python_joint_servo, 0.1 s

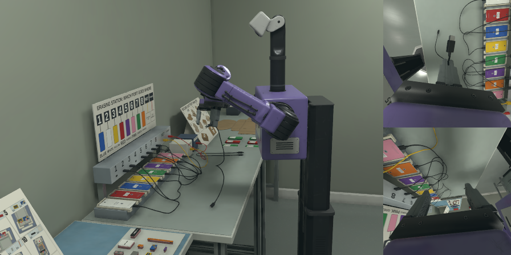R joints 150 113 49 126 -30 -116 -12, 361 -330 241, 12 56 -82, -98 21 0, 84. L joints 123 10 90 111 -18 -127 26, 315 -7 308, 15 29 -95, 88 -47 0, 2. Torso joints 830. Base. Camera 261 1574 691, 9 -97 -24, -100 -8 -5
right.servo_j([2.617, 1.979, 0.857, 2.208, -0.516, -2.020, -0.214])
right.gripper.move(0.084)
left.servo_j([2.154, 0.173, 1.568, 1.937, -0.312, -2.224, 0.452])
left.gripper.move(0.002)
torso.move(0.830)
base.move(0.000, 0.000, 0.000)

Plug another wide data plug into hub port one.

right.servo_j([2.617, 1.981, 0.857, 2.208, -0.517, -2.019, -0.215])
left.servo_j([2.253, 0.058, 1.624, 1.764, -0.221, -2.423, 0.281])
left.gripper.move(0.000)
